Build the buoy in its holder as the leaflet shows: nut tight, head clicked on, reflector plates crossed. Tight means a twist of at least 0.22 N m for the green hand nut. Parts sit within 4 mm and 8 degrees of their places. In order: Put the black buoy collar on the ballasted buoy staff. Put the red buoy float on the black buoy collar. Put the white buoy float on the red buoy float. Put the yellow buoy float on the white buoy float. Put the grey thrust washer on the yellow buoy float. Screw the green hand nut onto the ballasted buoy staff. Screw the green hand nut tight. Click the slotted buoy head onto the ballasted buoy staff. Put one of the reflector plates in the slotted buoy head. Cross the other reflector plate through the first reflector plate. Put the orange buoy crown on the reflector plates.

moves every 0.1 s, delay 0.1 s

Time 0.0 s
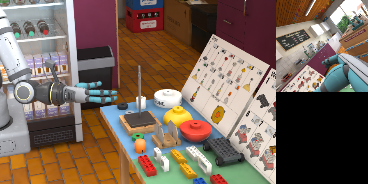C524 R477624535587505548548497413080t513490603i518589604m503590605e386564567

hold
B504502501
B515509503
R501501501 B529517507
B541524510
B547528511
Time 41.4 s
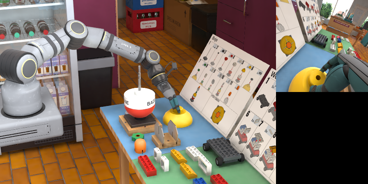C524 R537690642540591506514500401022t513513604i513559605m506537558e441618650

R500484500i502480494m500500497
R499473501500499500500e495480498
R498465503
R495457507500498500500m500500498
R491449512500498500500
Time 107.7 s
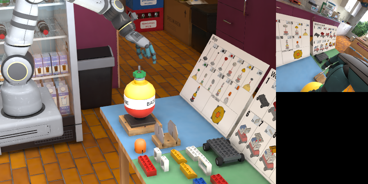C524 R512638644523595523567501426040t512503604i512576605m506536563e423569609

R535526549509497491500
R517541544509496490500
R496553535509496490500
R478560525508496491500
R471554515507497493500
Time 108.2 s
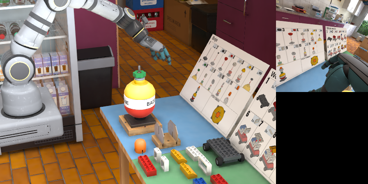C524 R522651661533588534571500429040t512503604i512576605m506536563e433575617

R475539508505498496500
R482525504504499498500
R488517502502499499500
R491514501502499499500
R492513501
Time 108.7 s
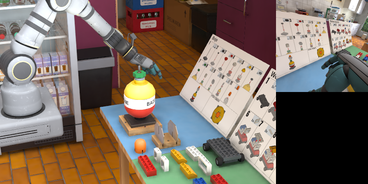C524 R513664665537584540572501431040t512503604i512576605m506536563e432576621

R492512501501500499500
R491514501501500499500e505503500
R488525499498499500500e523511488
R488525499e542520465
R489519501500499499500e560535441
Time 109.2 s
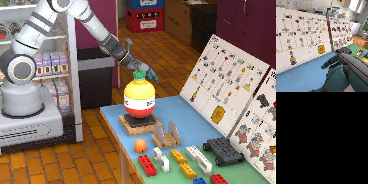C524 R509671665537584540573500432040t512503604i512576605m506536563e438579619

R489512504504499497500e566555427
R487512506507499495500e560568431
R484517506508500495500e548575445
R480525505507499495500e536577462
R476532505506499495500e527579474
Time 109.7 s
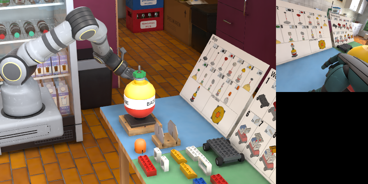C524 R504678666539582542574500433040t512503604i512576605m506536563e457597598

R477533505505499496500e518570483
R480528504504499497500e510556491
R486519503502499498500e505535494
hold
hold
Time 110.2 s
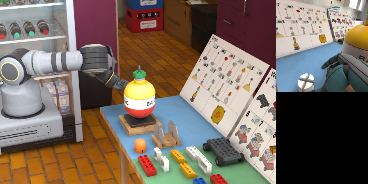C524 R496689668542577548575500433040t512503604i512576605m506536563e465623590

hold
hold
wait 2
Rt500498501i501503501m499501506
Rt500493501i503507501m498507523
Rt500489500i504509500m498530539
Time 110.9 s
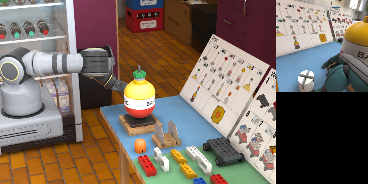C524 R496689668542577548575500434042t512502604i513578606m505536566e465624591

Rt500489498i505510498m498549535
Rm499546519
Rm501526504
Rm501512500
hold
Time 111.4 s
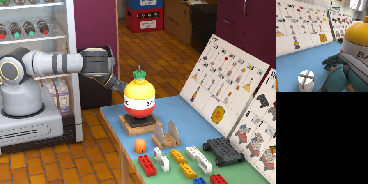C524 R496689668542577548575500434080t512490603i518589604m503585605e465624591

R501502501t500508501i500493501m500495500
R504508505t500514502i500487502m500488500
R507514508t500516501i500485501
R509517510t500507500i500489500m500489500
R509518510t500505500i500496500m500495500
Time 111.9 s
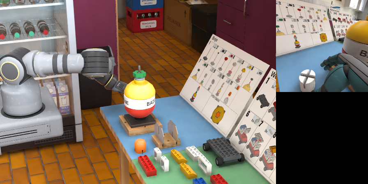C524 R497692670542577548575500434060t512503605i518576606m504578605e465626593

R508516509t500503500i500498500m500495500
R508514509t500507500i500497500m500499500
R507513508t500502500i500498500m500498500
R506511507t500505500i500497500m500498500
R504507504500500499500t500498500i500501500m500499500
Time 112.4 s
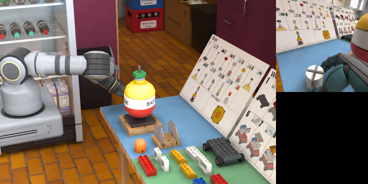C524 R500698674542577548575500434050t512509604i518571605m504572605e466629597

Ri500501500
hold
R500501500
hold
R500501500t500501500m500499500
Rt500505500i500495500m500495500
hold
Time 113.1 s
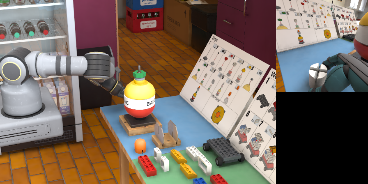C524 R501699674543576548575499434051t512508604i518572605m504571605e466630598

Rt500505500m500495500
Rt500504500i500495500m500495500
Rt500504500i500495500m500495500
Rt500504500i500495500m500495500
Rt500504500i500495500m500495500
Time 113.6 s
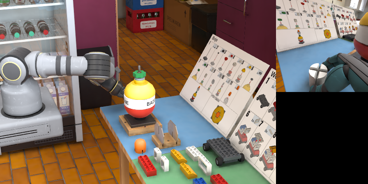C524 R501699674543576548575499434037t512514604i518564606m504563605e466630598

Rt501500500i500499500m500499500
Rt501512498i499492498m500497498
Rt502524494i499486496m500493497
Rt503531491i499481495m500491497
hold
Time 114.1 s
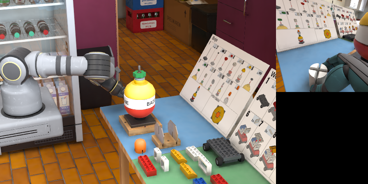C524 R501699674543576548575499434032t513516604i517562605m504561605e466630598

Ri500480494m500490497
hold
hold
R500498500
R500490500
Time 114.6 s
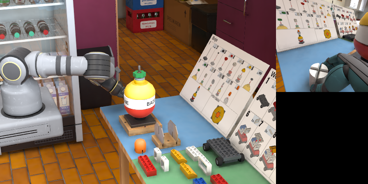C524 R501699674543576548575499434032t513516604i519561605m503561605e466630598

R500479500t502526492i498482495m500491498
R498468498500498500500t501521495i498486497m500493499e499484486
R496460496500495500500
R492452492500489500500m501493498
R489444489500484500500
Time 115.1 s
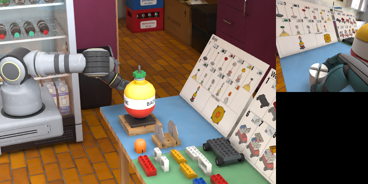C524 R500687674541576550578500437033t512516604i517562605m503561606e465623593

R486439485500480499500
R485436483500478499500t503525493i500483495m500491497e475461445
R487436480500477499500t503528492i500481495m500490497
R490436477500477499500t503530490i500480494
R496437472500476499500
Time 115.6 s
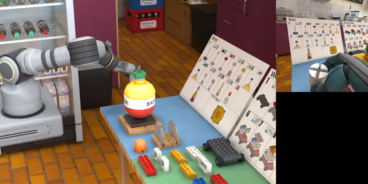C524 R495664668527576559591499459032t512516604i518561605m503561605e458610577

R501440467500476500500
R507444461500476500500e445494443
R512447456501476499500
R517449452502477499500
R519452451502477498500e465523465
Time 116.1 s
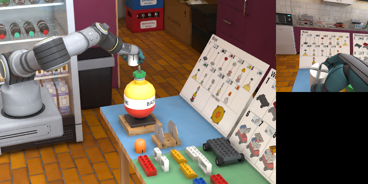C524 R496640652506577564600499493032t512516604i519561605m503561605e435605551

R517466451502481498500e475532472
R513484453502485499500
R508502461
R504512471
R502512483
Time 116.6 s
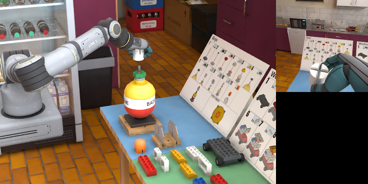C524 R500633635494575566599497511032t512516604i519561605m503561605e426616542

Rt504526492i498482495
Rt503521495i498486497m500492498
hold
hold
R501503500496499499500i499485496
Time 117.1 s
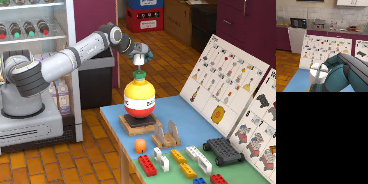C524 R500635633494575566599497512032t513516604i518562606m503561605e425618541

R501505500493498498500
R501507500493498498500
R500508500
R500509500
R500509500t502523494
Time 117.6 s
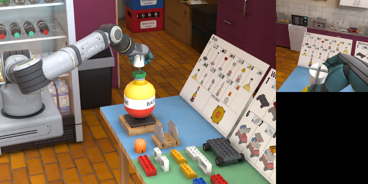C524 R501638633494580560599496514032t513515605i518561605m503560605e426616541

R500510500
R500511500t502526492i499483495m501492497
R500512500t502529491i499481495m501490497
R500513500t502529490i499480494
R500512500e500505499
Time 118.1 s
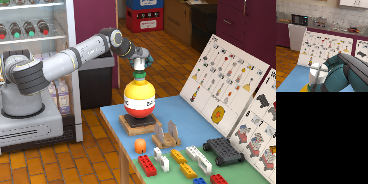C524 R501641633495579560599496514032t514517604i517562605m504561605e426617541

R500513500t500529491i500479494e500505499
Re500505499
hold
R499503501
R500500501
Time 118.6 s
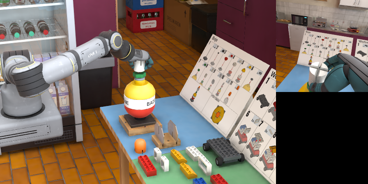C524 R501642633495579561599496514032t516517604i518562605m504560605e425618541

R500498501499500500500t497528491
R500497501
hold
R500498500
hold
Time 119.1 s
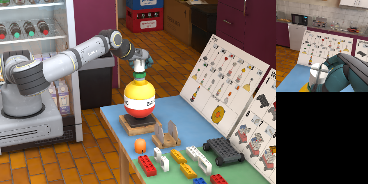C524 R501642633495580560599496514032t511516604i518561605m504561606e426617541

hold
Rt502522494i499485496m500492497
Rt501508499i500495499m500497499
Rt500499500i500501500m500501500
R500499499t500499500i500501500m500501500
R500494495t500499500i500502500m500502500
R501489490t501498500i500502500m500502500
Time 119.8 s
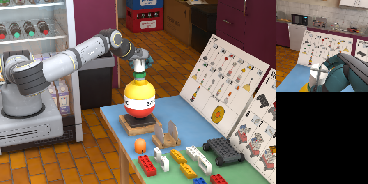C524 R501641633495580560599496514036t510514604i518563606m504563606e425617541

R504484480t501495500i500505500m500505500
R507484471500499501500t502491500i500510500m500510500
R514499460500497501500t501493500i500508500m500508499e492523493
R521518452501495501500t501496500i500504500e495534494
R525535447501494501500e497541495
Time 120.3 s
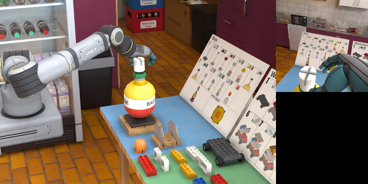C524 R503637623494580560599496515053t512506604i518573606m504572606e422622539

R527543446500494502500e499539498
R526547447500494502500e501538501
R526551449500494502500e505535504
R524554453500494501500e507532506
R522558457500494501500e510529508
